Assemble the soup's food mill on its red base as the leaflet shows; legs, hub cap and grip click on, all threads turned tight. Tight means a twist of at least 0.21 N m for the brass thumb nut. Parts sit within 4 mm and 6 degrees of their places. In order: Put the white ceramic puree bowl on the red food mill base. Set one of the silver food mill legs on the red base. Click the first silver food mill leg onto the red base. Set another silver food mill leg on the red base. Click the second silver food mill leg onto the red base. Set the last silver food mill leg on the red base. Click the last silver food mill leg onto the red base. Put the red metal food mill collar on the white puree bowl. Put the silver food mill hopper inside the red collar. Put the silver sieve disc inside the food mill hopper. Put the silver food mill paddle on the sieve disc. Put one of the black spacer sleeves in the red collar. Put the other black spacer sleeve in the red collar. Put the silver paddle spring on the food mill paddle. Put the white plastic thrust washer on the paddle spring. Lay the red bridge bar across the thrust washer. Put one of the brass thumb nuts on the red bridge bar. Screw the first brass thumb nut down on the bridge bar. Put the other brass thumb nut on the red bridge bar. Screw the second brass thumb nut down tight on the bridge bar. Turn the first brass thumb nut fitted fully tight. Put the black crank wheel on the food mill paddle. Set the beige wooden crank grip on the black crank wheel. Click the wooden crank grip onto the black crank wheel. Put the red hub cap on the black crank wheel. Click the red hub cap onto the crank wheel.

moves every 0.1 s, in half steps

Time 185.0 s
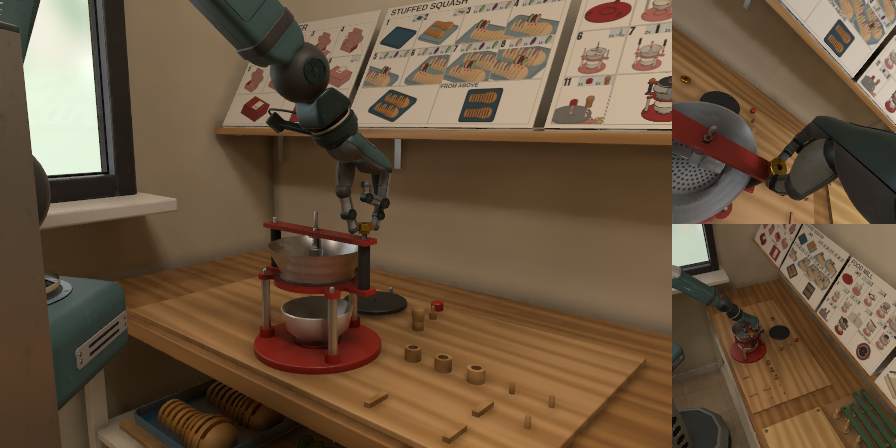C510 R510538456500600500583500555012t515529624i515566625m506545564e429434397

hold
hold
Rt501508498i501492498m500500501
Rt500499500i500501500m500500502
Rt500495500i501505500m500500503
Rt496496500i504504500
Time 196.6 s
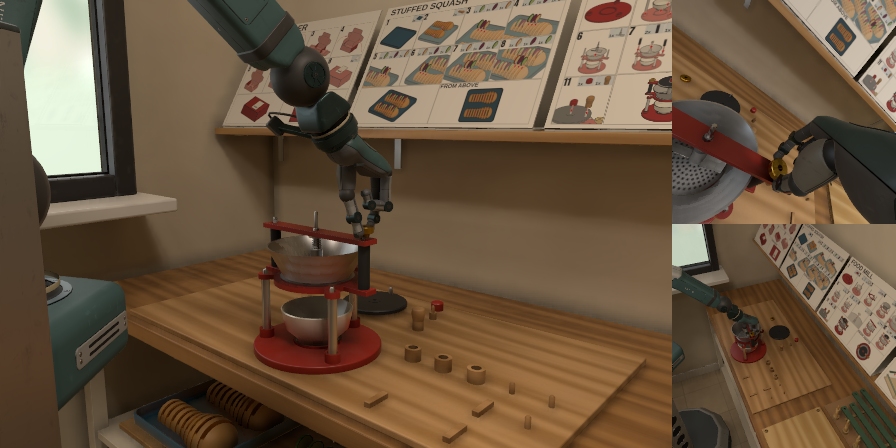C510 R510539456500600500583500555009t507530625i522564626m506544571e429434397

Rt511508497i494493497
Rt509509497i495493497
Rt505500500i497501500
Rt503497500i499503500
Rt502495500i500505500
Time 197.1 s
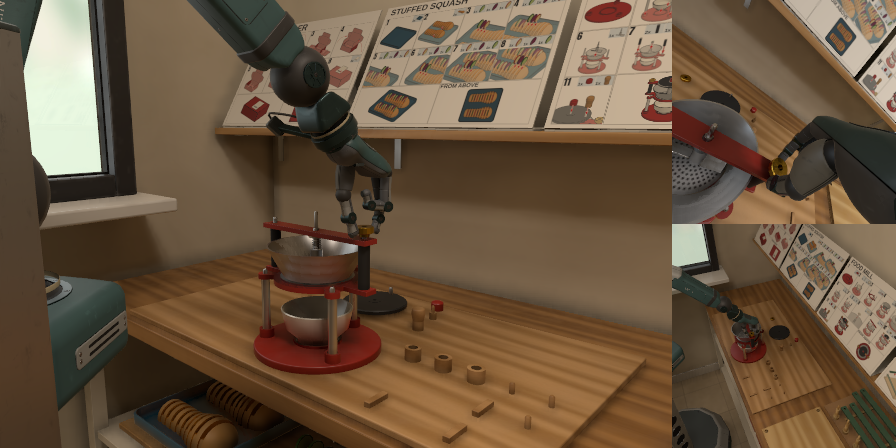C510 R510539456500600500583500555013t514527625i515567626m506544571e429434397

Rt499497500i502504500
Rt492499500i507501500
Rt486504500i512496500
Rt485507500i514493500
Rt490508500i509492500
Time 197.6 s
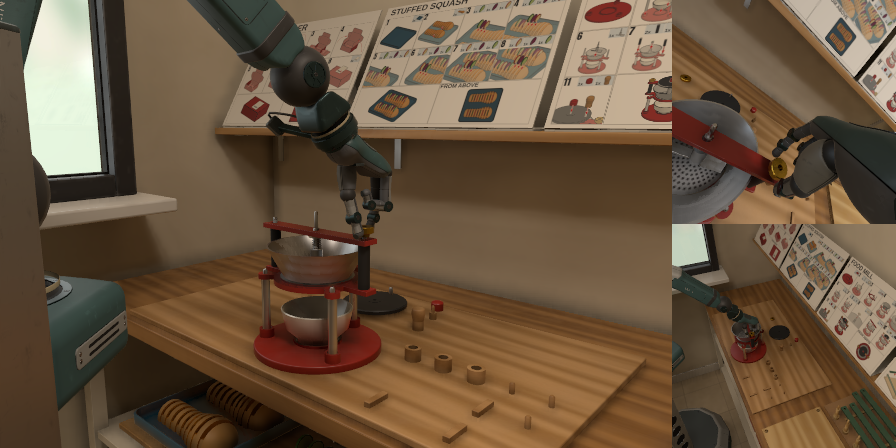C510 R510538456500600500583500555011t499528625i530565626m506544571e429434397

Rt498509499i502492499
Rt506511499i496490498
Rt508510499i494490498
Rt508505500i495494498
Rt508504500
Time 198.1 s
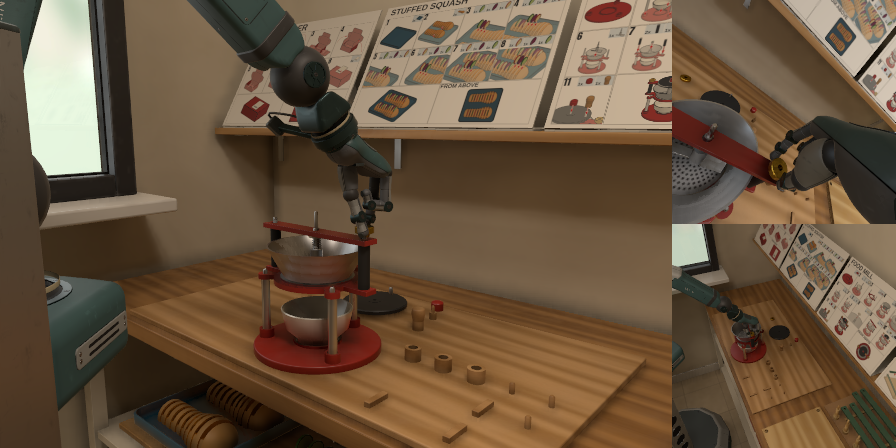C510 R510539456500600500583500555002t500535625i528560626m506544571e429434397

Rt509504500i495495498
Rt510505499i495495498
Rt511505499i494495498
Rt512506498i494495498
Rt512507498i493494498
